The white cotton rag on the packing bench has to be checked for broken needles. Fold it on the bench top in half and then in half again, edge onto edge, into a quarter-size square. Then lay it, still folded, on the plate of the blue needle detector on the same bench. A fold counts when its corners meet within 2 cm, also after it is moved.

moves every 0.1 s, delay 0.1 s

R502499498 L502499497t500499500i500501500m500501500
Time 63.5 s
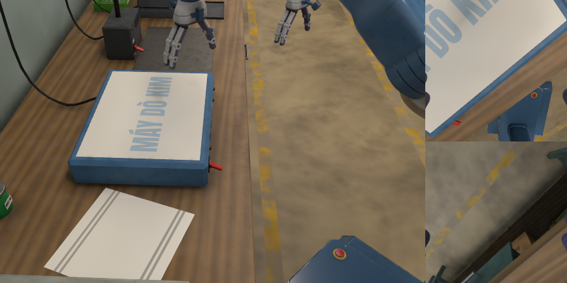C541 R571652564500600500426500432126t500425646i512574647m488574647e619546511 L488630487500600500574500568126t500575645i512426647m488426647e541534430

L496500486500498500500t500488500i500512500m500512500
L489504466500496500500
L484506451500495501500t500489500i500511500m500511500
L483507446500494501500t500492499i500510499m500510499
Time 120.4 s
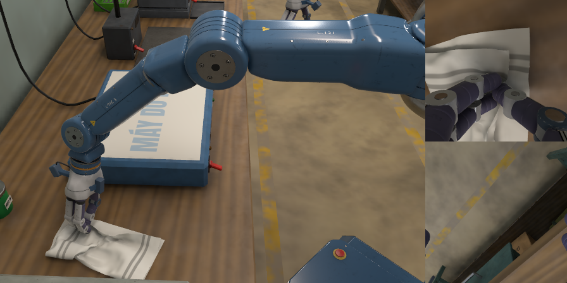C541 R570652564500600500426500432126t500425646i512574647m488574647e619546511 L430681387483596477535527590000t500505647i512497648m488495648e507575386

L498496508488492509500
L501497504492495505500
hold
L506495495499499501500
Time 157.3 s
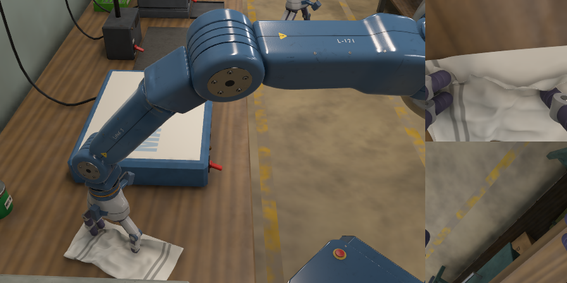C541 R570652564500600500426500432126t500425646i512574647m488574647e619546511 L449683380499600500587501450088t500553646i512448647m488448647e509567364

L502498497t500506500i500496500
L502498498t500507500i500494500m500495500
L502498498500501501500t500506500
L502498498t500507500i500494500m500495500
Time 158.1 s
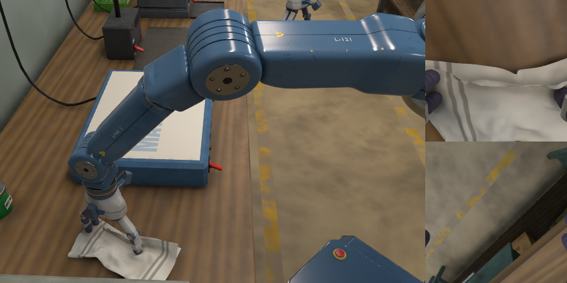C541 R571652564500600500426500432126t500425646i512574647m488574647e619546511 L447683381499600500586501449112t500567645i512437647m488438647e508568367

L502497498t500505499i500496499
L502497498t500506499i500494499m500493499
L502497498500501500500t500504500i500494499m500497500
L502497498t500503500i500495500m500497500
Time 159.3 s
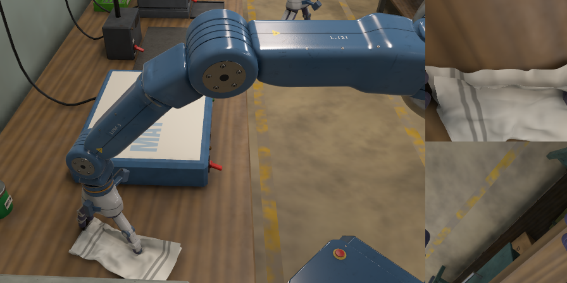C541 R571652564500600500426500432126t500425646i512574647m488574647e619546511 L445683382499600500585501448126t500573646i512428646m488427647e508568370

L504479496t500499500
L504474496500499500500t500497499i500507501m500506500
L501476500500496500500t500492499i500512501m500511500
L498480505500492500500t500495500i500503501m500502501
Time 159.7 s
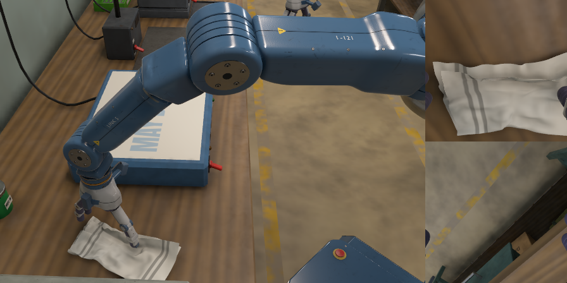C541 R570652564500600500426500432126t500425646i512574647m488574647e619546511 L445677382499600501585502448124t500570647i512429646m488429647e509564366

L496483508499489500500t500491502i500509502m500507502
L496485508499490500500t500500499i500503500m500503500
L499489503500494500500i500503499m500502499
L503493498500497500500t500501498i500501499m500500499
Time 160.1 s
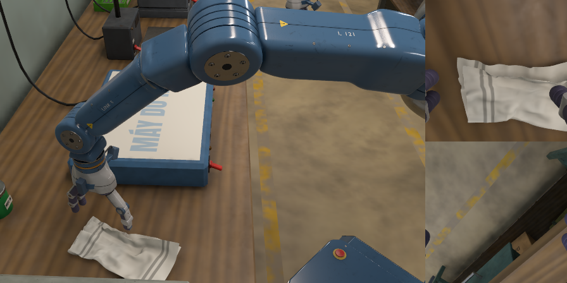C541 R570652564500600500426500432126t500425646i512574647m488574647e619546511 L442671387499600500591501459107t500562648i512438648m488438648e509562368

Lt500498500i500501500m500501500
Lt500485502i500511502m500512502
L504497496t500496500i500503500m500503500
Lt500488501i500510501m500509501
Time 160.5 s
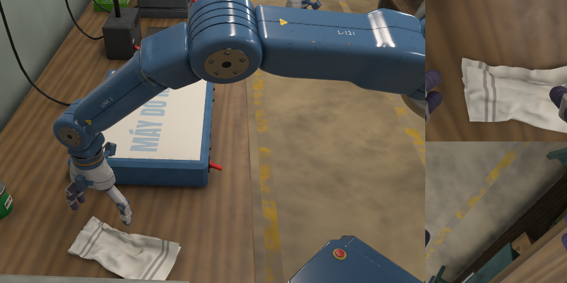C541 R571652564500600500426500432126t500425646i512574647m488574647e619546511 L442670387499600501592501461102t500560647i512441648m488440648e509562369

L505497495t500496498i500505498m500505498
L506497492t500495499i500508499m500508499
L507498491t500496499i500508499m500508499
L508498491t500494499i500511499m500510499
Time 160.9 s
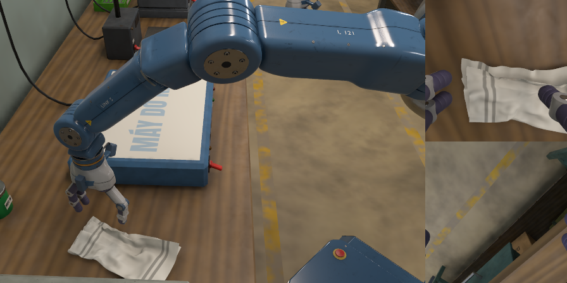C541 R570652564500600500426500432126t500425646i512574647m488574647e619546511 L442670387499600501592501461084t500550646i512450647m488449647e509562368

L508498491t500493500i500512500m500511500
L508498490t500493500i500512500m500512500
L508498490t500493500i500512500m500512500
L508498491t500493500i500512500m500512500
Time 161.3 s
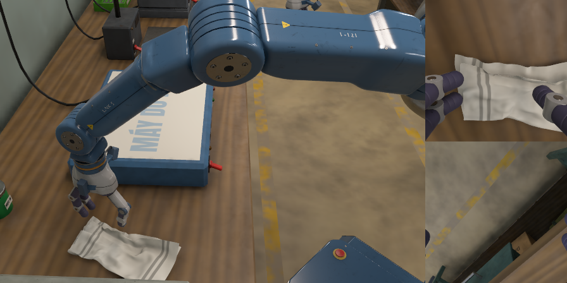C541 R570652564500600500426500432126t500425646i512574647m488574647e619546511 L443671385499600501592502461065t500544646i512462647m488461647e509562366

L508498491t500489500i500506500m500511500
L508498491t500488500i500505500m500505500
L508498491t500488500i500504500m500505500
L508498491500499500500t500497499i500506499m500504499
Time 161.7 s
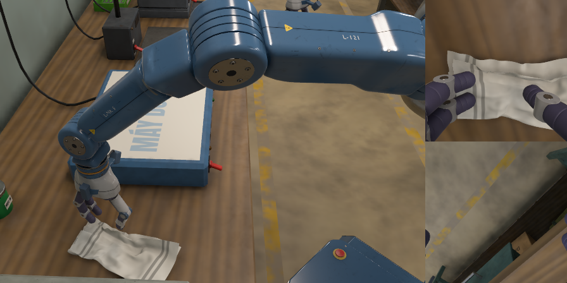C541 R570652564500600500426500432126t500425646i512574647m488574647e619546511 L445672383499600501592502461044t500533646i512472647m488473647e510562363

L508497491t500496500i500502500m500502500
L508497491499499501500t500497499i500502499m500503499
L508497491t500497500i500499500m500500501
L509498491t500499500
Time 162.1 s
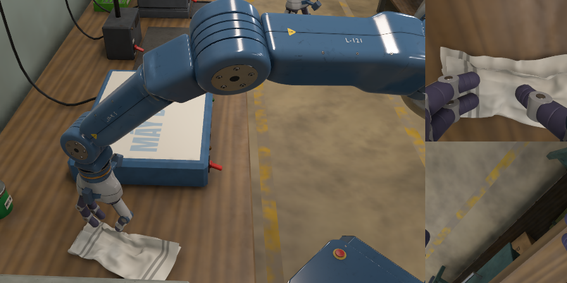C541 R570652564500600500426500432126t500425646i512574647m488574647e619546511 L446673381498600501592502462033t500526645i512477646m488476646e510562359

L508497491500499500500m500499500
L508497491
L509497490
L509498490
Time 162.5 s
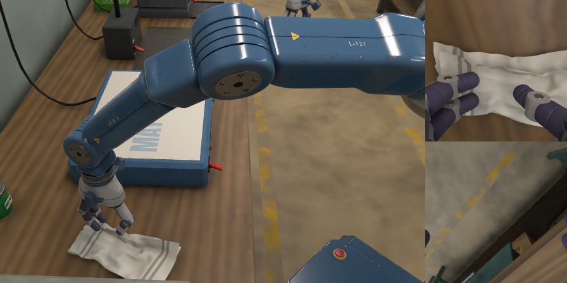C541 R570652564500600500426500432126t500425646i512574647m488574647e619546511 L447674379498600501592502462033t500526645i512476646m488476646e511562356

L509497491
L509497492
L509497491
L509497490
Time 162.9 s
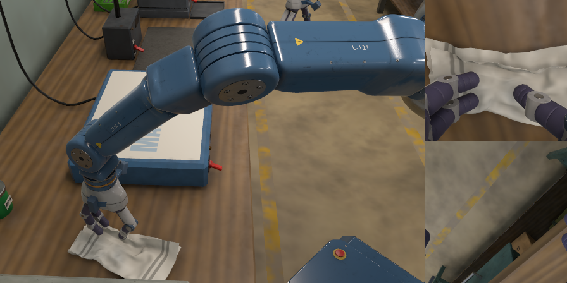C541 R570652564500600500426500432126t500425646i512574647m488574647e619546511 L449674377498600501592502462033t500526645i512476646m488475646e512563354

L509496490
L509496491500499500500
L509497491
L509497491
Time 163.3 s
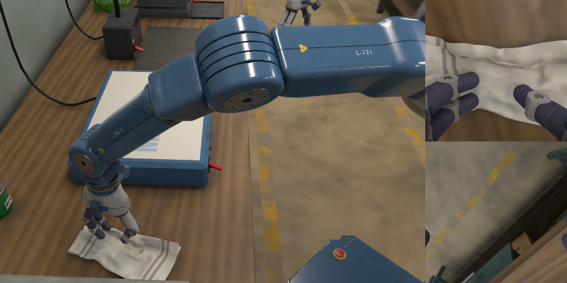C541 R570652564500600500426500432126t500425646i512574647m488574647e619546511 L450675375498600501593502462033t500526645i512476646m488475646e513563351

L510496491
L510496491
L510496490
L510496490
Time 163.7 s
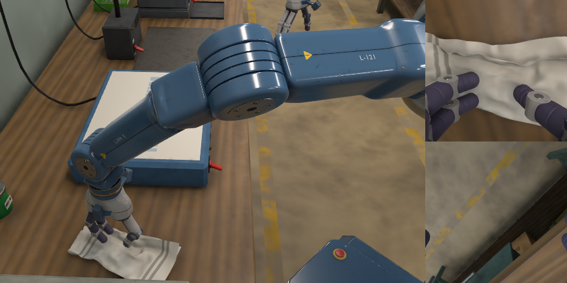C541 R570652564500600500426500432126t500425646i512574647m488574647e619546511 L451676374498600501593502463033t500526645i512476646m488475646e514564348

L509498491500499500500
L509500492
L508504493
L507507494
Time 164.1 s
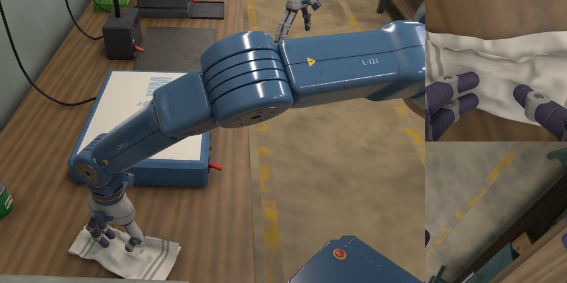C541 R570652564500600500426500432126t500425646i512574647m488574647e619546511 L453678372498600501593503463033t500526645i512476646m488475646e514566347

L506508495
L506507496
L506503497
hold
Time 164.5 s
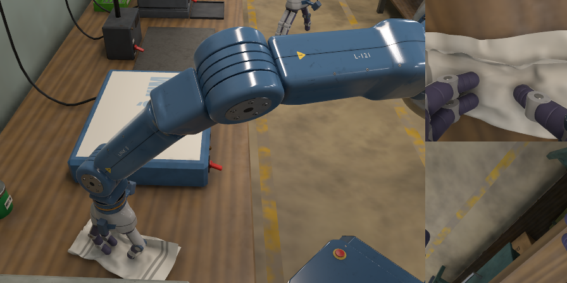C541 R570652564500600500426500432126t500425646i512574647m488574647e619546511 L453683371498600501593502463033t500526645i512476646m488475646e512567351

L505498496
hold
Lt500497501i500504501m500504501
Lm500504500
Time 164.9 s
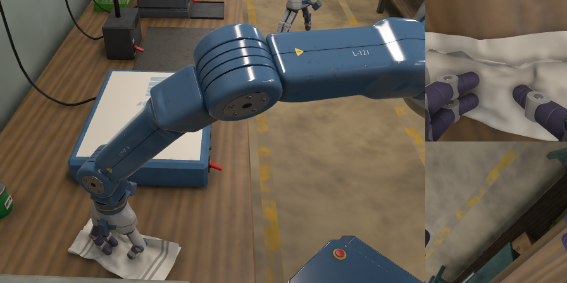C541 R571652564500600500426500432126t500425646i512574647m488574647e619546511 L453683371498600501593502463032t500525645i512476646m488475646e512567352

Li500504500m500505500
Lt500496501i500506500m500505500
Lt500496500i500506500m500505500
Lt500496500m500505500
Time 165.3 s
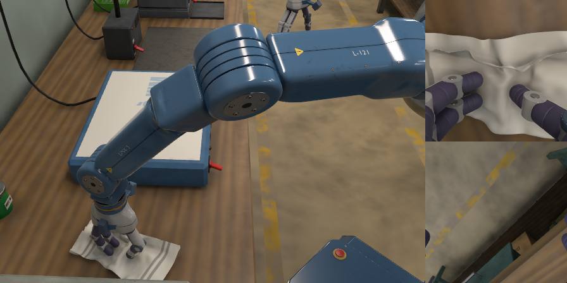C541 R571652564500600500426500432126t500425646i512574647m488574647e619546511 L453683371498600501593502463024t500521645i512480647m488480647e512567352

Lt500496500i500505500m500505500
Lt500496501i500505500m500505500
Li500505500m500505500
Lt500497501i500505500m500505500
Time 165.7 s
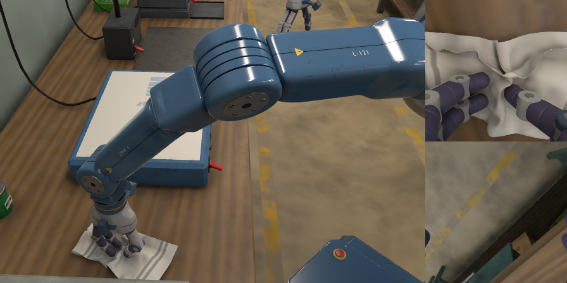C541 R571652564500600500426500432126t500425646i512574647m488574647e619546511 L453683371498600501593502463011t500515645i512487647m488486647e512567352

Lt500496501i500505500m500505500
Lt500496500i500505500m500505500
Lt500496500i500505500m500505500
Lt500496501i500505500m500505500
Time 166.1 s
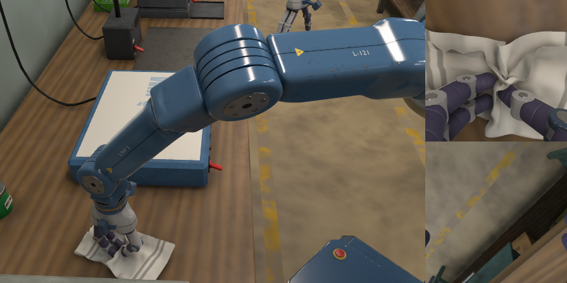C541 R571652564500600500426500432126t500425646i512574647m488574647e619546511 L453683371498600501593503463000t500509645i512493646m488492646e512567352

Lt500497501i500505500m500504500
Lt500497501i500505500m500505500
L506498495t500502500m500506500
Lt500496498i500504498m500504498
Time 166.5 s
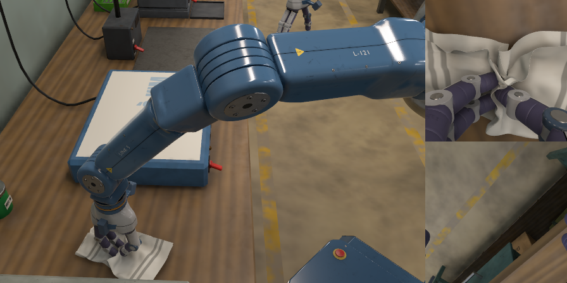C541 R571652564500600500426500432126t500425646i512574647m488574647e619546511 L453683372497600501593503463000t500507646i512495648m488495647e512567352

Lt500494497i500506497m500505497
hold
Lt500493498m500504498
hold
hold
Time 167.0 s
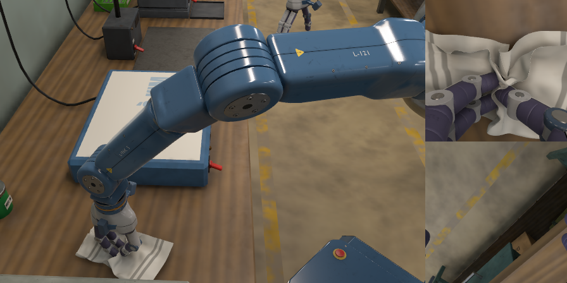C541 R571652564500600500426500432126t500425646i512574647m488574647e619546511 L453683371498600501593503463000t500508645i512495647m488495647e512567352

L506494495
L506489495499499500500
L504481496498499500500
L504475496498500501500
L504470497497500502500
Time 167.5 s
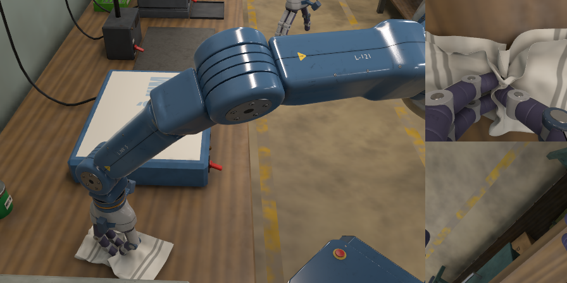C541 R570652564500600500426500432126t500425646i512574647m488574647e619546511 L452679371498600500593502463000t500507646i512495647m488495647e514565348

L504468496495499502500
L503467496494498502500
L502467497493496503500
L501468497492494505500
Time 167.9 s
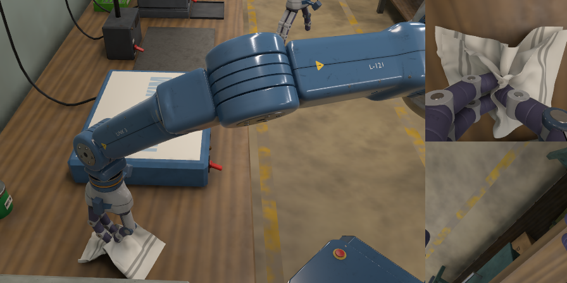C541 R570652564500600500426500432126t500425646i512574647m488574647e619546511 L450668372494600493594503465000t500507646i512495647m488495647e517563342

L502470496491493506500
L503476494492490506500
L503482492493488507500
L503488490494486508500
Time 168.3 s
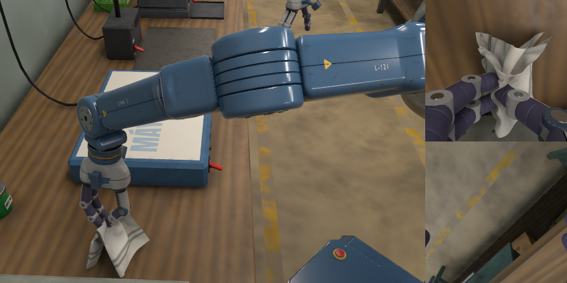C541 R571652564500600500426500432126t500425646i512574647m488574647e619546511 L448658373486597480597509476000t500507646i512495647m488495647e517560343

L503491489494485509500
L503493489494484509500
L504494490495484509500
L503494490495484510500
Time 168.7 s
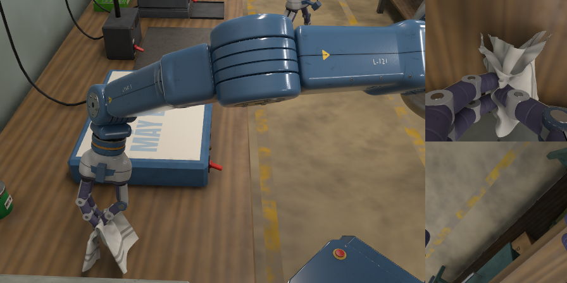C541 R570652564500600500426500432126t500425646i512574647m488574647e619546511 L447656371480593470598519493000t500507646i512495647m488495647e517558345

L502494490495484510500
L502494490495484509500
L502494490496484509500
L501495490497484510500
